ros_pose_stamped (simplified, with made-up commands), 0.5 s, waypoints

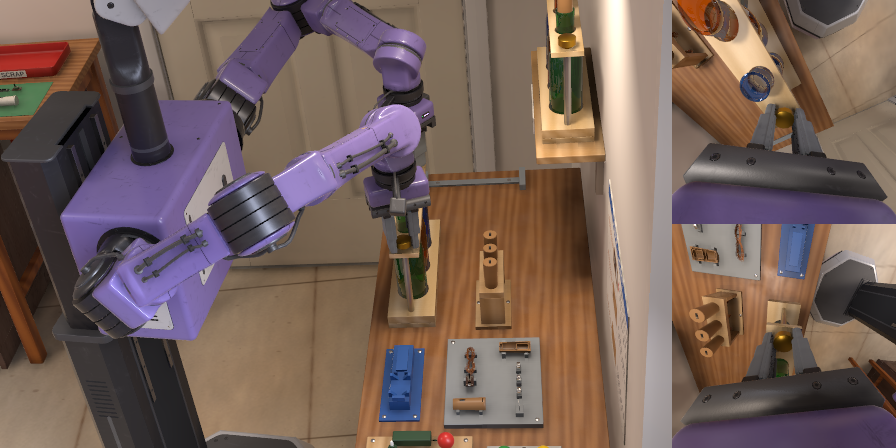R 423 53 176, 0 0 -100, -91 -42 0, 25. L 394 285 178, 0 0 -100, -83 56 0, 26. Base. Camera 794 -1325 1288, -26 76 -60, 96 23 -13
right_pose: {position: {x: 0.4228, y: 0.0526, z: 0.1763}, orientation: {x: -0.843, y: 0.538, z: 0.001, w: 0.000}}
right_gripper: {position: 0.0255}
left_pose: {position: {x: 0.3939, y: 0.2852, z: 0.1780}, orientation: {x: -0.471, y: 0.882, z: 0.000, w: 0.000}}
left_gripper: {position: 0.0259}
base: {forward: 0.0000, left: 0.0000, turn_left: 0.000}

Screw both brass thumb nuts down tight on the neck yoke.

right_pose: {position: {x: 0.4223, y: 0.0524, z: 0.1761}, orientation: {x: -0.513, y: 0.859, z: 0.000, w: 0.001}}
right_gripper: {position: 0.0004}
left_pose: {position: {x: 0.3936, y: 0.2853, z: 0.1779}, orientation: {x: -0.029, y: 1.000, z: -0.001, w: 0.001}}
left_gripper: {position: 0.0000}
